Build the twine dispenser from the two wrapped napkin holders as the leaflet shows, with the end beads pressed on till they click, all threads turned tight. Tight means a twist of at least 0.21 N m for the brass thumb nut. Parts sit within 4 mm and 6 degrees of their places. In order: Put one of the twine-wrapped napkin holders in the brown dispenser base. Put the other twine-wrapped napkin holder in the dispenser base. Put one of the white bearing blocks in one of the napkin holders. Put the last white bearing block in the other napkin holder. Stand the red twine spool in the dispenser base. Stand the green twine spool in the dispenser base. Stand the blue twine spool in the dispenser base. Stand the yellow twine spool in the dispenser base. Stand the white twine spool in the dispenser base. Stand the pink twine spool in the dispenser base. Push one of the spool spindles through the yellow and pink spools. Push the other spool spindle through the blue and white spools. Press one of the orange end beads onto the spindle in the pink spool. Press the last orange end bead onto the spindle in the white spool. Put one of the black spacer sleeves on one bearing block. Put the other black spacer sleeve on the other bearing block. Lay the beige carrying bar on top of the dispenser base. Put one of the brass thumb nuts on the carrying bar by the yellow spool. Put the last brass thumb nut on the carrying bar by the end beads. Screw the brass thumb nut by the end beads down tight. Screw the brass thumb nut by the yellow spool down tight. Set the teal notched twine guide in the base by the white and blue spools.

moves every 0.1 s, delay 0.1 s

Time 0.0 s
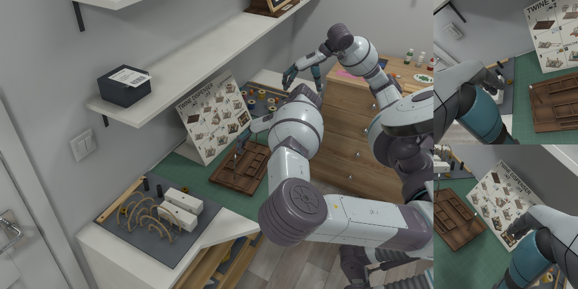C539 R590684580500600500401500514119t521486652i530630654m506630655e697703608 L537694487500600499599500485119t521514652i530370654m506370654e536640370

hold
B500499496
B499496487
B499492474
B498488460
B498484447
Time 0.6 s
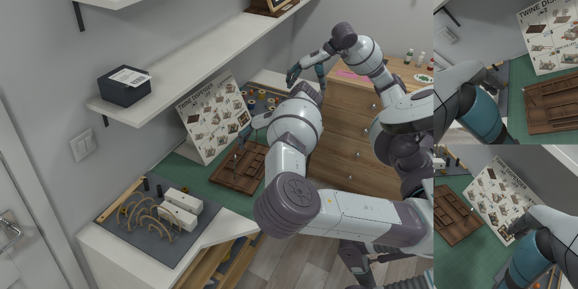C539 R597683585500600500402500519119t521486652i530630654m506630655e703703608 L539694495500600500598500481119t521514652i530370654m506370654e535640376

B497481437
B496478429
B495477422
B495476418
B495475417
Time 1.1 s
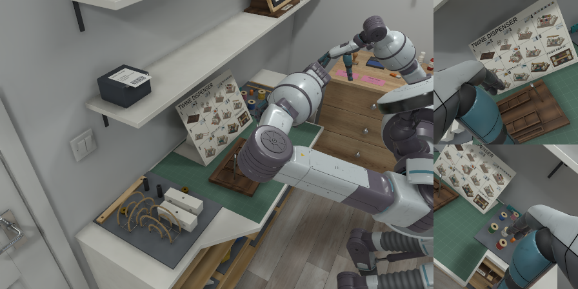C539 R638684610500600500409500541119t521486652i530630654m506630655e744703608 L560694536500600499591499458119t521514652i530370654m506370654e528640418

B495475419
B495477422
B496479428
B497481436
B497484446
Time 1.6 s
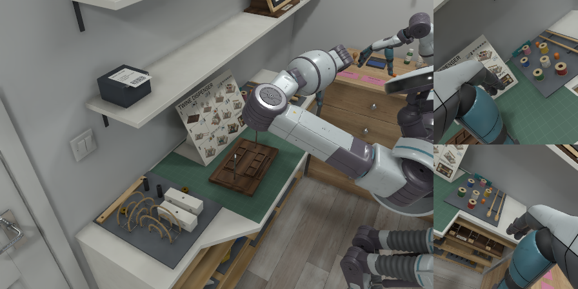C539 R691684626500600500423500564119t521486652i530630654m506630655e792703594 L596694575500600499576500435119t522514652i530370654m506370654e533640472

B498488458
B499492471
B500496486
hold
hold
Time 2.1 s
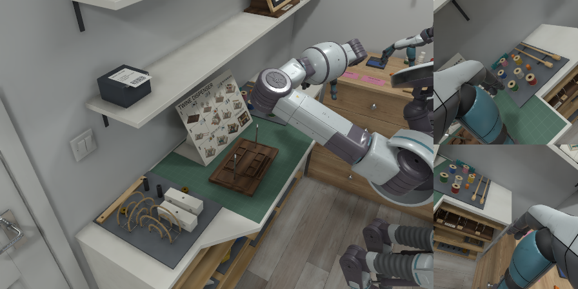C539 R713684628500600500431500572119t521486652i530630654m506630655e814703583 L613694588499600499569500427119t522514652i530370654m506370654e541640497

R499500500500500500500 L483503484500503501500t500498501i500502501m500502500 B500500500
R501500500 L469505469500506503500t500495501i500506501m500506500e476509456
L458506459500508504500t500492501i500508501m500509500e470512439
L458506458501508504500t500490501i500509500m500510500e473513436
L458507459500508503500t500490500i500509500m500510500e476517434
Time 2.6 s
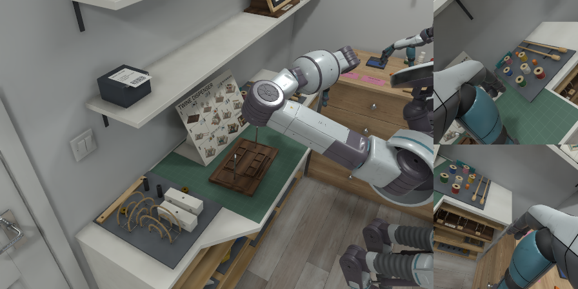C539 R712683628499600500431500572119t521486652i530630654m506630655e814703583 L601696576495600500562503422108t522506653i530379655m506378654e533643482

L459507460500508503500t500490500i500510500m500511500e481519433
L459507461499508504500t500490500i500510500m500511500e483520430
L459507460500508504500t500497500i500502500m500501500e488521427
L458506460500508504500t500488500i500507500m500503500e493522426
L458506460500508503500t499499500i500502500m500503500e498523423
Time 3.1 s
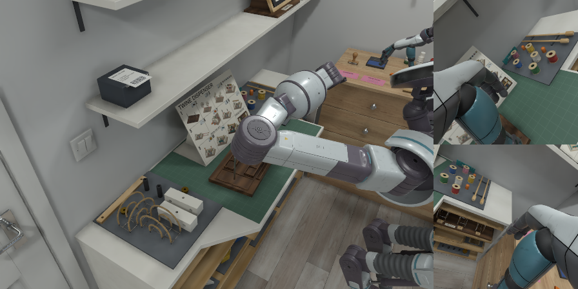C539 R712684628499600500431500572119t521486652i530630654m506630655e814703583 L580699556489599502550507414082t522493653i530391655m506390654e523653448

L458507460499508503500t500499500i500501500m500502500e503525425
L458508460500508504500t500502500i500499500m500502500e509526425
L458507461500509504500m500501500e514525426
L459507460500510504500e520523427
L458506461500511505500
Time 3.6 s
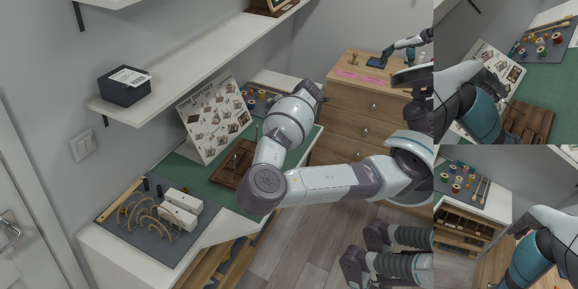C539 R712684628499600500431500572119t521486652i530630654m506630655e814703583 L559702537483599504536509407076t522490654i530393655m506393654e526665410

L458507461500511506500
L458507461500511505500
L458508461500512505500
L457508461500512505500
L457507461500512506500
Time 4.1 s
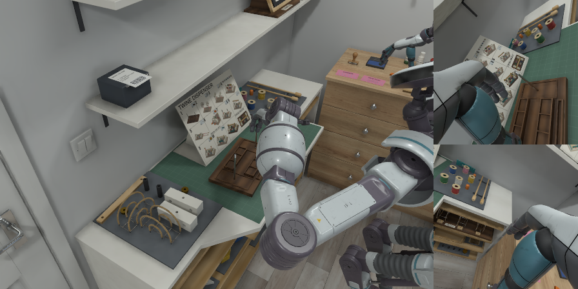C539 R712683628499600500431500572119t521486652i530630654m506630655e814703583 L537706517476597508515512402076t522490654i530393655m506394654e540676378

L457507461500512506500
L458507461500512505500
Re500500500 L458508461500512505500e527511472
L458508461500512505500
L457508461500511505500
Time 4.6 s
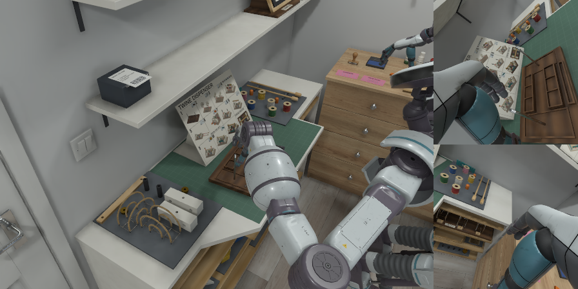C539 R713683628500600500431500572119t521486652i530630654m506630655e814703583 L516709498470594515493513401076t522490654i530393655m506394654e555683358

L458509461500510505500
L458509461500509504500
Re500499500 L458509460500508504500e510507492
L458509460500508504500e507508495
L458509460500508504500
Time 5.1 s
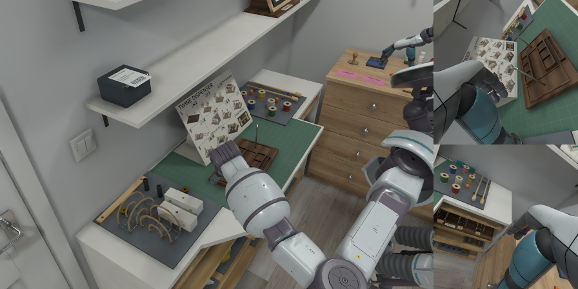C539 R713684628500600500431500572119t521486652i530630654m506630655e814703583 L495714479466591522475513404076t522490654i530393655m506394654e564686351

L458509460499508504500
L459509461499508504500
L459509461499508504500
L458509461499508504500e494501506
L458509460499508504500e490502509
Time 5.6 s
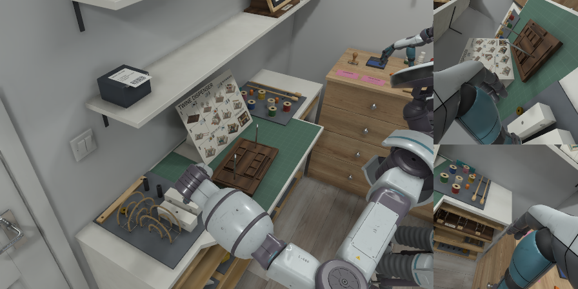C539 R712683628500600500431500572119t521486652i530630654m506630655e814703583 L474718459464589527460512409076t522490654i530393655m506394654e564687350

L458509460500508504500
L458509461500507504500
L461509464499507504500
L474506476
hold
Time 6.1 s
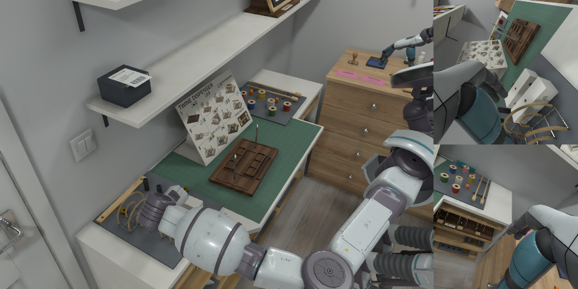C539 R712683628500600500431500572119t521486652i530630654m506630655e814703583 L453722440462586534447510416076t522490654i530393655m506394654e558686356

hold
hold
hold
hold
hold
L499501500
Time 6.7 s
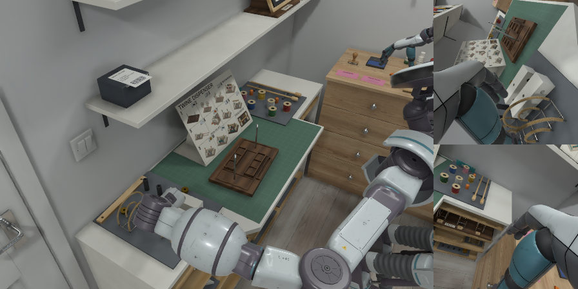C539 R712683628500600500431500572119t521486652i530630654m506630655e814703583 L452723439462587532447509415076t522490654i530393655m506394654e557685357

hold
hold
L500500501
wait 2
L494514506
L489526511
L487530512
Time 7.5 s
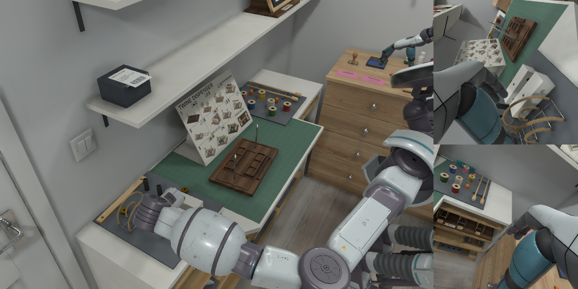C539 R713683628500600500431500572119t521486652i530630654m506630655e814703583 L451724440462587532448508415076t522490654i530393655m506394654e556685358

L491521508
L496511504
hold
L500499500
Li500501500m500502500
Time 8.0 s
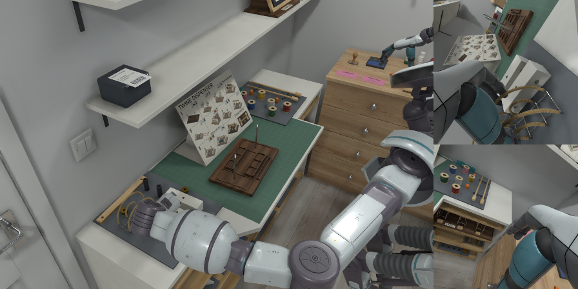C539 R712683628500600500431500572119t521486652i530630654m506630655e814703583 L448733444462587532448509415076t522490654i530393655m506394654e552684361

Lt500496500i500504500m500505500
Lt500493500i500508500m500508500
Lt500490500i500510500m500510500
R500500500 Lt500490500i500510500m500505500
Lt500497500i500505500m500505500
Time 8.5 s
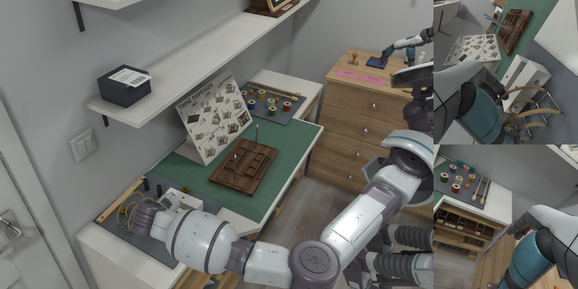C539 R712683628500600500431500572119t521486652i530630654m506630655e814703583 L448733444462587532448508415061t522483654i530401655m506402655e552684361

Lt500498500i500504500m500504500
Lt500497500
Lt500497499i500504499m500501499
Lt500494499i500505499m500501499
Lt500493499i500506499m500503499
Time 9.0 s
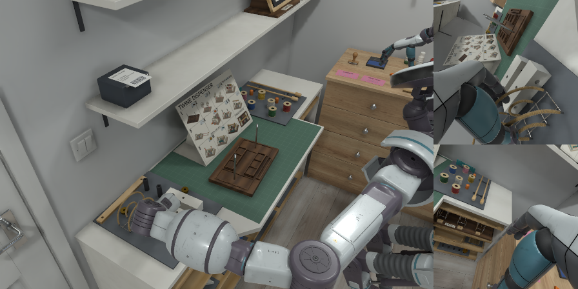C539 R712683628500600500431500572119t521486652i530630654m506630655e814703583 L448733444462587532448508415049t522477653i530409655m506407655e552684361

hold
Li500504500m500505500
Lt500497500i500502500m500503500
Lt499499500i500501500m500501500
Lt499499500
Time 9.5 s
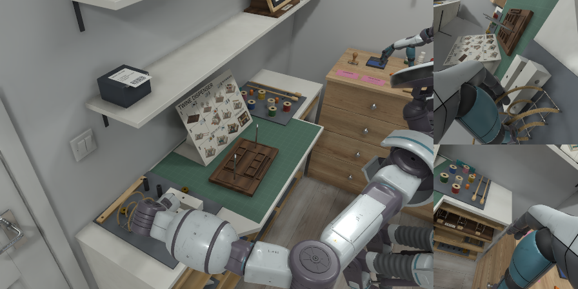C539 R712683628500600500431500572119t521486652i530630654m506630655e814703583 L448733444462587532448508415043t522475653i530413654m506409654e552684361

Lt499500500i501500500
hold
L501499500
Lt501500500i499500500m499500500
hold
Li500499500
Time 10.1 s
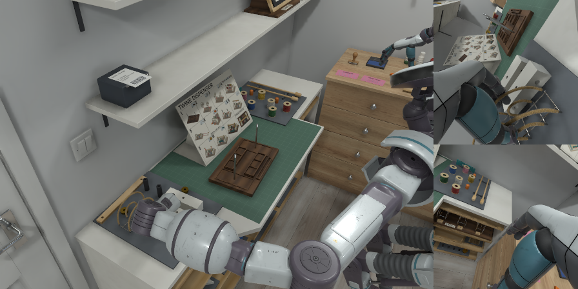C539 R712683628500600500431500572119t521486652i530630654m506630655e814703583 L448733444462587532448508415045t521476653i530412654m506409654e552684361

hold
Lt499500500m501500500
L500493500
L501482500
L506469504
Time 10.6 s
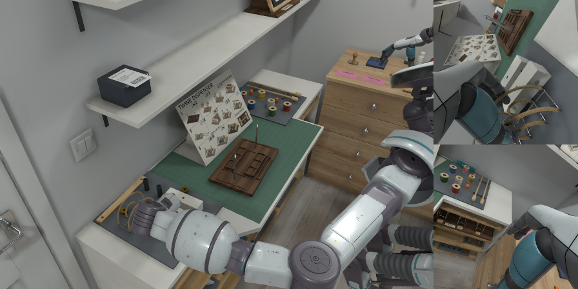C539 R712683628500600500431500572119t521486652i530630654m506630655e814703583 L448733444462587532448508415047t522477653i530411654m506408654e552684361

L514459510
L521453515
L525450517e506502495
L527451519e504502497
L527452522500499500500e502500499
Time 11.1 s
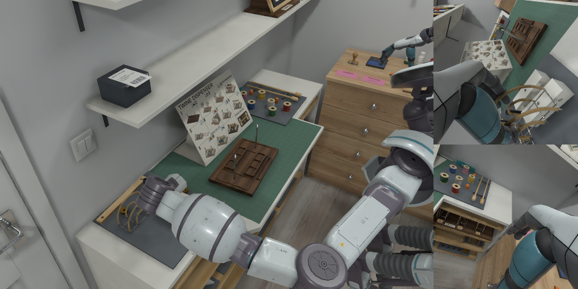C539 R712684628500600500431500572119t521486652i530630654m506630655e814703583 L455713449462587532448508415047t521477653i530411654m506408654e555684359

L527455526e499497502
L528460531e496497504
L529465535500500499500
L527471536
L526475538
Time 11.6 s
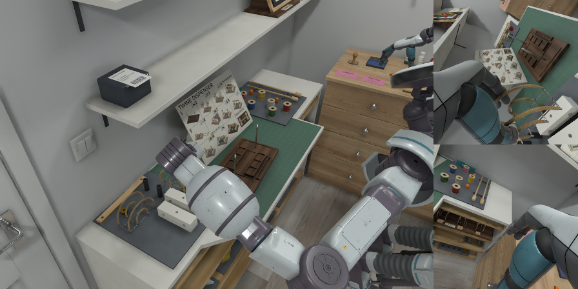C539 R712684628500600500431500572119t521486652i530630654m506630655e814703583 L469691462461587531449507414047t521477653i530411654m506408654e554683360

L526478540
L527479543501499500500
L528481546
L529484547
L530487548500500500500
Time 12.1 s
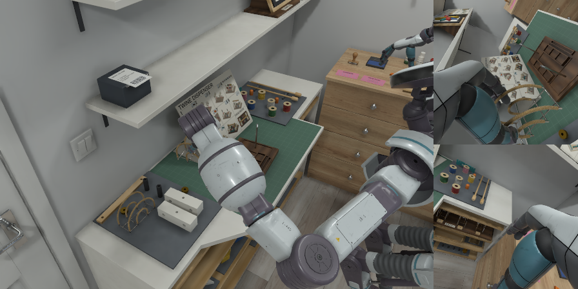C539 R712683628500600500431500572119t521486652i530630654m506630655e814703583 L482680483461587530450508414047t521477653i530411654m506408654e549679365

L531490547
L532493546
L533497545501500500500e489489517
L534501544e490488517
L535503544e490488517
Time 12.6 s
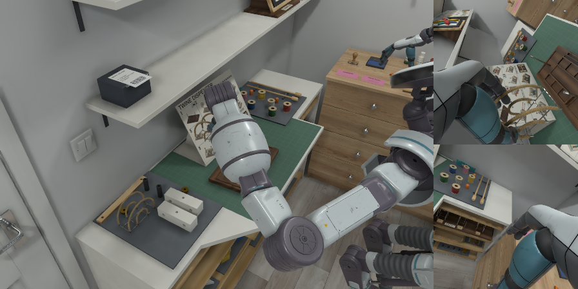C539 R712683628500600500431500572119t521486652i530630654m506630655e814703583 L498676506461587529451507413047t521477653i530411654m506408654e542675375

L536508543
L537510543501500500500
L537514542
L538516541
L539517541500500500500e488489525
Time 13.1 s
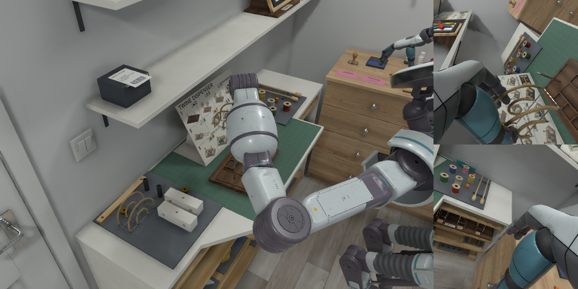C539 R712683628500600500431500572119t521486652i530630654m506630655e814703583 L516680528460587529451507413047t521477653i530411654m506408654e536670385

L539517541
L539516541
L539517541501500500500
L538517541e488488539
L530513533
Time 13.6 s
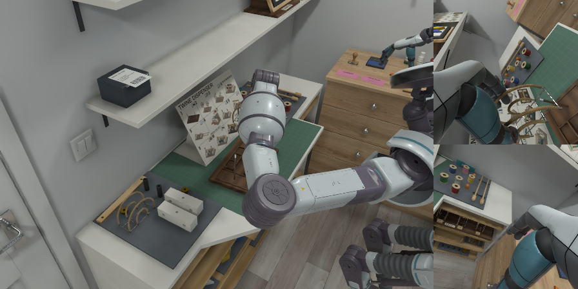C539 R712683628500600500431500572119t521486652i530630654m506630655e814703583 L536688548460587529452507413047t521477653i530411654m506408654e529664401

L516507517
L504502504
hold
hold
hold
